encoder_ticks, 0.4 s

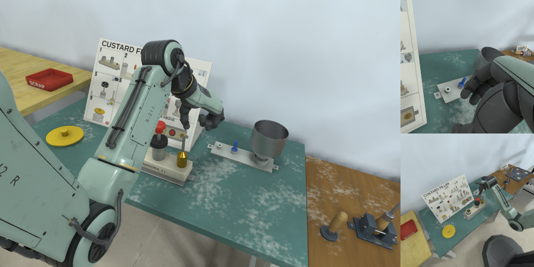R joints -2 9 120 -21 -96 48, 603 -34 167, 17 15 -97, 64 -77 -1, 46, tips 20 23 148, 31 88 150, 8 88 150, -13 48 79. Torso joints 662. Camera 56 -210 545, 78 23 -58, 36 -93 11
2024,2152,3414,1804,958,2596,46,20,23,148,31,88,150,8,88,150,-13,48,79,662

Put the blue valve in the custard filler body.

2037,2162,3307,1749,1039,2777,46,20,23,148,31,87,150,8,88,150,-13,49,79,662
